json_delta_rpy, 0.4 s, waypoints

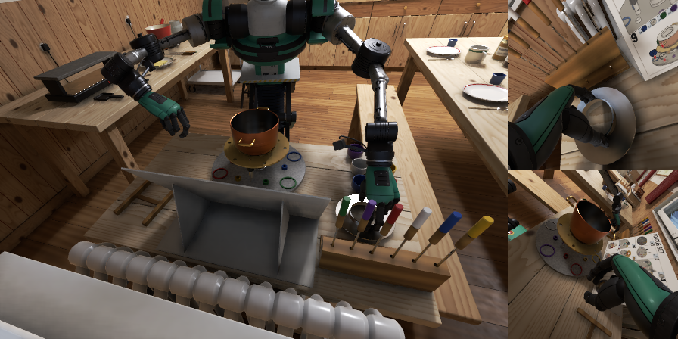R 575 -264 887, -1 -1 -100, 17 99 -1, 22, tips 15 28 124, 23 65 126, 6 65 125, -10 41 66, -22 39 59. L 739 294 724, -1 0 -100, -100 1 1, 81, tips 15 1 126, 24 -95 126, 6 -94 125, -10 -41 65, -21 -39 59. Base. Camera 1156 61 1261, -73 -12 -67, -9 99 -7

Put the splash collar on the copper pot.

{"right": {"position": {"x": -0.5, "y": 0.5, "z": 0.4}, "grip": 0.24, "thumb": {"thumb_x": -0.1, "thumb_y": 0.6, "thumb_z": 0.4}, "index": {"index_x": -0.2, "index_y": -0.7, "index_z": -0.9}, "middle": {"middle_x": 0.0, "middle_y": -0.8, "middle_z": -0.2}, "ring": {"ring_x": 0.0, "ring_y": -0.1, "ring_z": -0.8}, "little": {"little_x": 0.8, "little_y": -0.4, "little_z": 0.8}}, "left": {"position": {"x": 0.2, "y": -0.1, "z": 14.2}, "rotation": {"roll": 0.3, "pitch": -0.5, "yaw": 0.5}, "grip": 0.65, "thumb": {"thumb_x": 1.3, "thumb_y": -38.7, "thumb_z": -1.7}, "index": {"index_x": -1.7, "index_y": 20.5, "index_z": 0.0}, "middle": {"middle_x": 0.0, "middle_y": 19.8, "middle_z": -1.9}, "ring": {"ring_x": 0.0, "ring_y": 0.0, "ring_z": -4.3}, "little": {"little_x": 0.9, "little_y": 0.0, "little_z": -3.6}}, "base": {"forward": -0.4, "left": 0.1, "turn_left": 0.0}}
